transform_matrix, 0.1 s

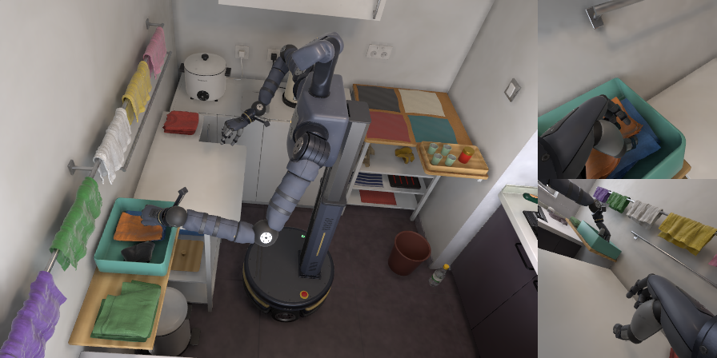R 395 -173 133, 38 36 -85, 62 58 53, 35, tips 15 12 124, 15 81 125, 6 44 74, -10 40 66, -21 39 60. L 620 299 134, 9 -37 -93, -97 18 -17, 12, tips 15 -28 125, 15 -67 125, 6 -43 74, -10 -40 64, -22 -40 58. Base. Camera 253 1202 1370, -4 -69 -73, -99 -5 9
right matrix: -0.683 0.622 0.383 0.395 0.730 0.579 0.363 -0.173 0.004 0.528 -0.849 0.133; gripper: 0.035; thumb: 0.015 0.012 0.124; index: 0.015 0.081 0.125; middle: 0.006 0.044 0.074; ring: -0.010 0.040 0.066; little: -0.021 0.039 0.060
left matrix: -0.231 -0.969 0.091 0.620 -0.912 0.183 -0.368 0.299 0.340 -0.168 -0.926 0.134; gripper: 0.012; thumb: 0.015 -0.028 0.125; index: 0.015 -0.067 0.125; middle: 0.006 -0.043 0.074; ring: -0.010 -0.040 0.064; little: -0.022 -0.040 0.058
base: 0.000 0.000 0.000

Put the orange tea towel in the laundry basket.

right matrix: -0.683 0.621 0.383 0.395 0.730 0.579 0.363 -0.174 0.004 0.528 -0.849 0.133; thumb: 0.016 0.012 0.124; index: 0.015 0.081 0.126; ring: -0.010 0.041 0.066
left matrix: -0.231 -0.969 0.091 0.620 -0.912 0.183 -0.368 0.299 0.339 -0.168 -0.925 0.134; index: 0.015 -0.066 0.125; ring: -0.010 -0.041 0.066; little: -0.021 -0.039 0.059
